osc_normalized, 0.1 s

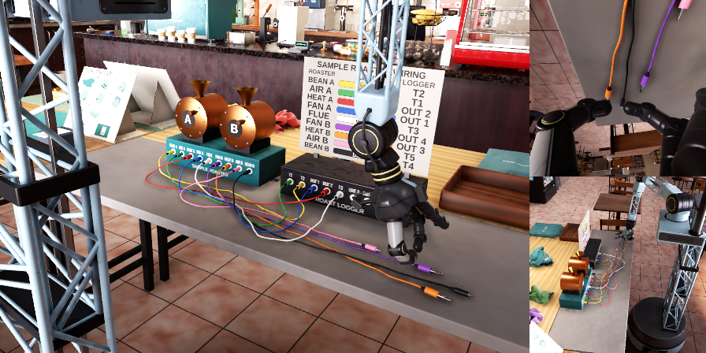R 468 -536 77, 14 -40 -90, 99 8 12, 17, tips 0 -21 158, 30 124 157, 0 19 160, -30 119 162. Base. Camera -430 -820 586, 73 58 -36, 62 -78 3

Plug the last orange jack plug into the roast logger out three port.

[-0.017, -0.026, -0.004, -0.002, 0.004, -0.022, 0.77, 0.000, 0.000, 0.000, 0.000, 0.000, 0.000, 0.000, 0.000, 0.000, 0.000, 0.000, 0.000, 0.000, 0.000, 0.000]
